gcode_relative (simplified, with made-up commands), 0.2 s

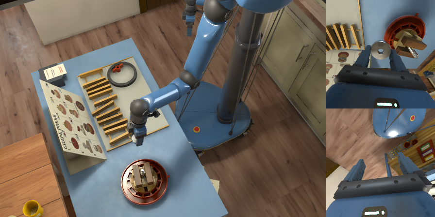R 176 -215 889, 0 0 -100, 0 100 0, 94. L 393 572 992, 11 12 -99, -40 92 6, 55. Base. Camera 206 1213 2355, 5 -51 -86, -100 -7 -2

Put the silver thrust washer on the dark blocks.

T2 G91 G1 X-15.1 Y56.2 Z1.3 A-2.4 B1.8 C8.2 S45.2
